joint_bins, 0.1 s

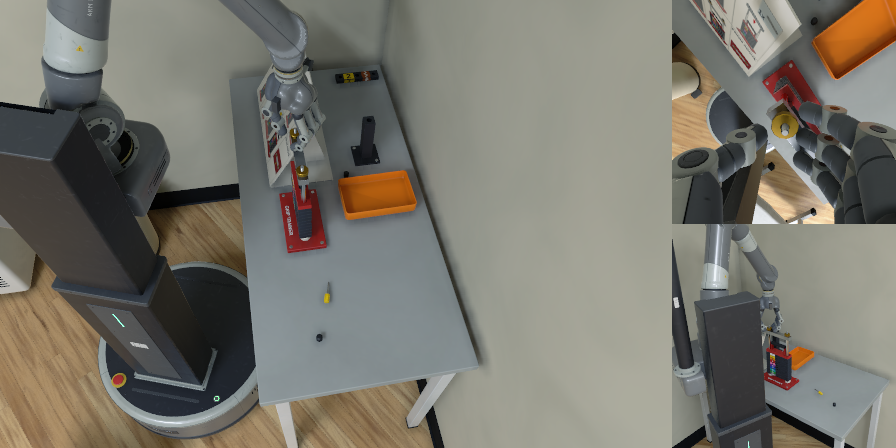R joints 38 17 -21 127 -2 44 30, 278 -350 1056, 0 0 -100, -31 -95 0, 30, tips 0 -30 177, 30 24 178, 0 23 178, -30 22 178. Torso joints 874. Base. Camera -561 -576 1981, 54 7 -84, 17 -99 3

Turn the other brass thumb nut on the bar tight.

128 128 128 128 128 128 128 44 128 128 128 128 128 128 128 128 128 128 128 128 128 128 128 128
